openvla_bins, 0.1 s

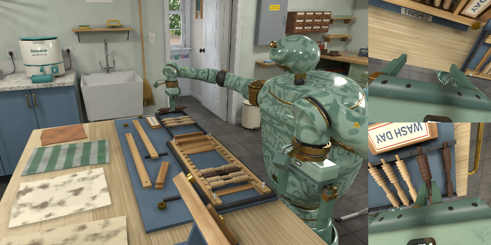R -65 -81 1490, 1 93 37, -32 -35 88, 11. L 250 176 582, 1 93 37, -33 -35 88, 110. Base. Camera 1420, -1 -93 -37

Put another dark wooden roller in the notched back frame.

134 133 111 128 128 128 1 128 128 128 128 128 128 255 128 128 128
